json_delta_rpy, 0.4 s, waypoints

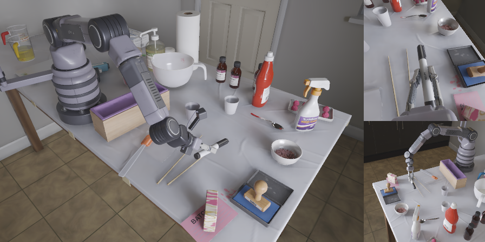R 554 235 92, 2 74 -68, 95 20 24, 17. Camera 983 -146 633, -66 44 -61, 55 83 0

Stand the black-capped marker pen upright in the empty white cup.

{"arm": {"position": {"x": -44.0, "y": 57.5, "z": 22.3}, "rotation": {"roll": -14.0, "pitch": -13.8, "yaw": 18.7}, "grip": 0.01}}
